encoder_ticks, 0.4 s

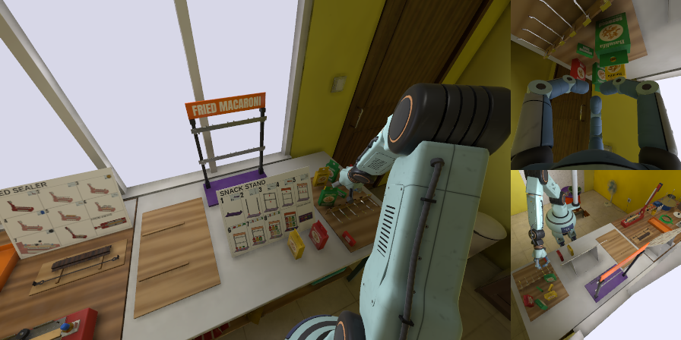R joints 42 31 111 -74 -4 11, 458 -400 987, 46 -36 -81, 85 45 28, 18, tips 0 -20 133, 14 7 133, -13 8 133. Torso joints 318. Base. Camera 47 181 1578, 70 -26 -66, -35 -94 0
2522,2399,3316,1210,1997,2174,18,0,-20,133,14,7,133,-13,8,133,318,0,0,2048

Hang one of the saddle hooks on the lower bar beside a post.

2580,2462,3271,972,1888,2026,8,0,-14,131,10,6,131,-9,6,130,318,0,0,2048
